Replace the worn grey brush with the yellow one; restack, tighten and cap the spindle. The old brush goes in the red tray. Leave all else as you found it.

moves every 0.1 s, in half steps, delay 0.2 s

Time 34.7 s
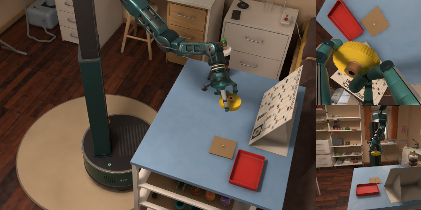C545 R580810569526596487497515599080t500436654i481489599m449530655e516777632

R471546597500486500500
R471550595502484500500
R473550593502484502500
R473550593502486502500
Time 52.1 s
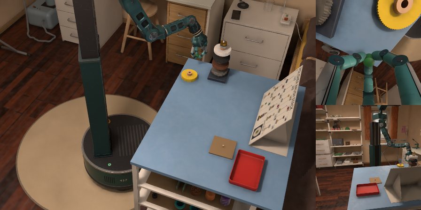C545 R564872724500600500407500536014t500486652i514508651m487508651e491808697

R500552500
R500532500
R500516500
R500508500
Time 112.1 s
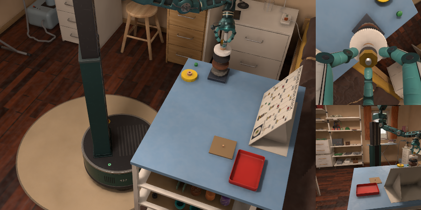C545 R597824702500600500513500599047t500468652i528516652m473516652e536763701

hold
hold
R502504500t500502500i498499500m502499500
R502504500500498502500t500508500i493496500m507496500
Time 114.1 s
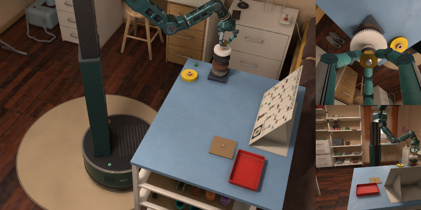C545 R597824702500600500400500503030t500477651i521512652m480512651e519792690

R502500500500512500500t500502499i497498499m503498499
R500502500500548500500t500499500i501500500m499500500
R500502500500588502500t500498500i501501500m499501500
R500504500500610502500t500498500i501501500m499501500
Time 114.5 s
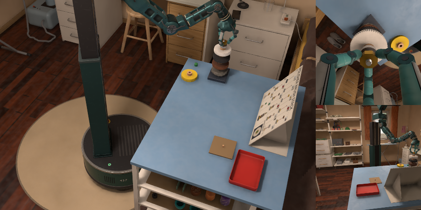C545 R597824702500600501401500510032t500476651i522513652m479512652e519792690

R500504500498614502500t500497500i501501500m499501500
R500504500498616502500t500495501i504502500m496502500
R500502500498610502500t500495501m495503500
R500502498498598502500i503502500
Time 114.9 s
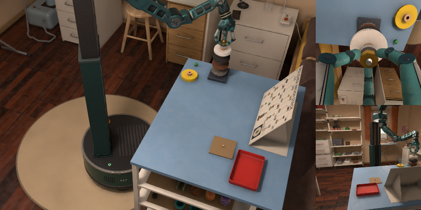C545 R597824702500600501446499584039t500472651i524514652m477513652e526782698

R500502498498584500500t500498500i502501500
R500500498498570500500t500498500
R500500500498540502500
hold
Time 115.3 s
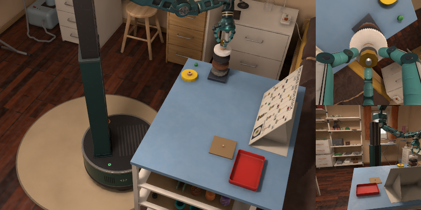C545 R597824702501600500503500600046t500469652i527516652m473516652e533770700

R500502500500502500500
hold
hold
Rt500503500i497498500m502499500
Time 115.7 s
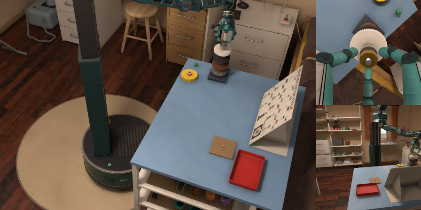C545 R597824702500600500515500599048t500468652i528516652m473516652e536762701

R502504500500498500500t500508500i492496500m507496500
Rt500511500i490494500m509495500
R502502500500492500500t500508500i494496500m507496500
R502500502500466500500t500503498i494497497m504497498
R502502502500438500500t500509495i486492492m511494494
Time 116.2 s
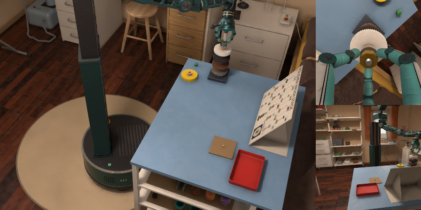C545 R597824701500600500513500599034t500475653i522513653m478512652e536763701

R500502500500420500500t500511494i484490491m513493493
R500500500500404500500i485491492
R500498500500394500500
R500498498500392498500t500512495i482489491m514492493
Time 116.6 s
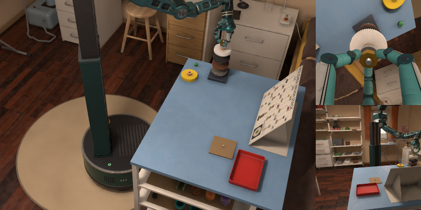C545 R597824702500600500465500594031t500476651i521512652m480511651e527779699

R500498498500390498500t500514494i480488489m517491491
R500496498500390500500t500515493i479487488m518490490
R500496498500404498500
R502496498502444498500i479487488
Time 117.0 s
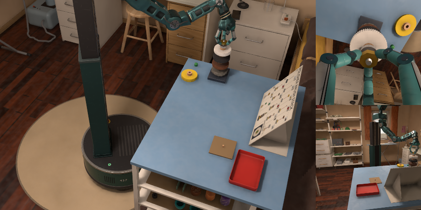C545 R597824702499600500407500538030t500476651i521512652m480511651e520790693

hold
Ri479487488
hold
Rt500510496i486491493m512493494
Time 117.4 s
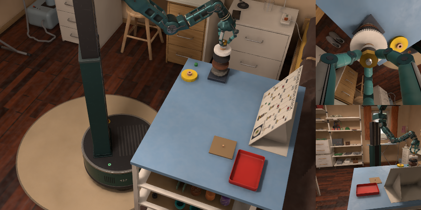C545 R597824702500600500400500504030t500477651i521512652m480511651e519792690

R502500498t500502499i496498499m503498499
R502502498500516500500t500499500i501500500m499500500
R502502498500558500500t500498500i501501500m499501500
R502504500500594502500t500498500i502501500m499501500
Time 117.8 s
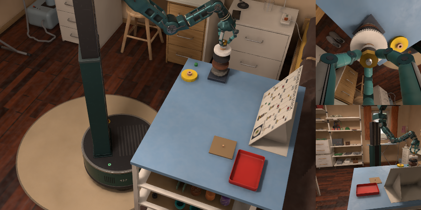C545 R597824702500600500400500508033t500475651i522513652m479512651e519791690

R500504502500608502500t500498500i502501500m499501500
R500502502498612500500t500496500i505503500m496502500
R500502500498612500500t500495501m495503500
R500502500498606500500
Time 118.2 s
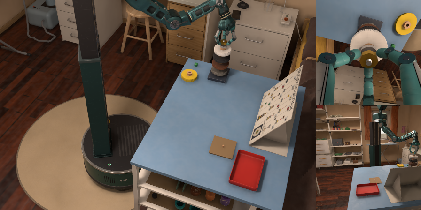C545 R597824702500600501426499567037t500473651i524514652m477513652e522787695

R502500500500594502500t500497501m497502501
R502500500500582502500
R500502498500566500500
R500502498500534500500
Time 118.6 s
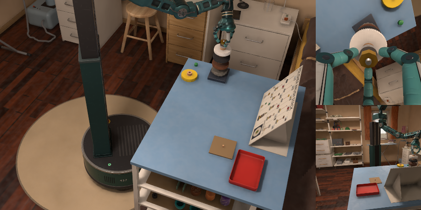C545 R597824702500600501492499600047t500469652i528516652m472516652e531773700

R500502500
R500502502500500500500
hold
R502502500
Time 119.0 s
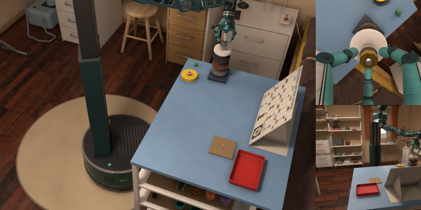C545 R597824702500600500514500599048t500468652i528516652m472516653e536763701

Rt500504500i496498500m504498500
Rt500510500i491495500m509495500
Rt500512500i490494500m511494500
R502502500500498500500t500502499i497498499m503498499
R502502502500486500500t500506497i492495496m507496496
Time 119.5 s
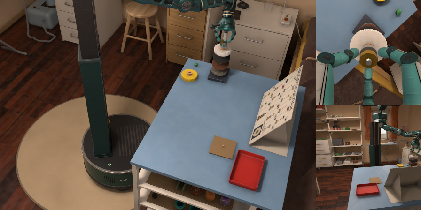C545 R597824702500600500514500599037t500474653i523514653m477514653e536763700

R502504502500456500500t500512494i484491491m514492492
R500502502500432500500t500512495i485491492
R500500500500416500500t500513495i483490492m514492494
R500500500500400500500t500512495i484491492m513493494
